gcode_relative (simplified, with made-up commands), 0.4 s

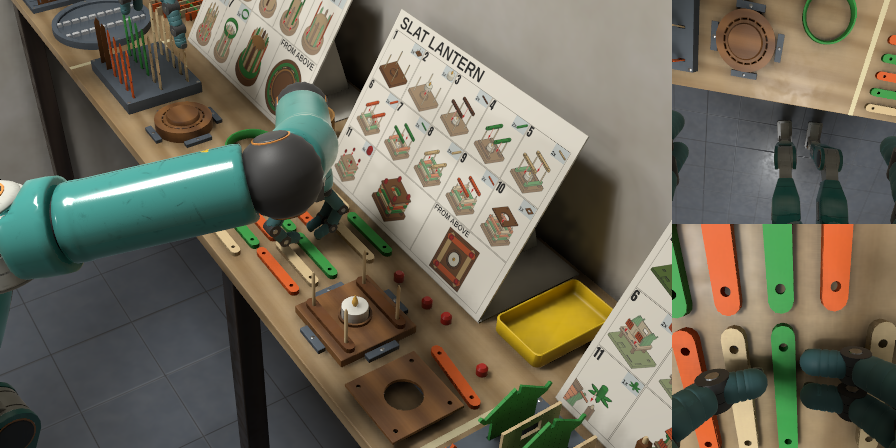R 542 -202 18, 0 0 -100, 99 -12 0, 19, tips 0 -19 129, 12 18 131, -12 17 130. L 509 129 263, 0 0 -100, 0 -100 0, 126, tips 0 75 145, 12 -74 147, -12 -74 147. Base. Camera -110 -1078 953, 49 60 -64, 77 -63 0

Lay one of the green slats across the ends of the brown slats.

T1 G91 G1 X0.4 Y0.2 Z-13.6 A0.0 B0.0 C0.0 S18.7
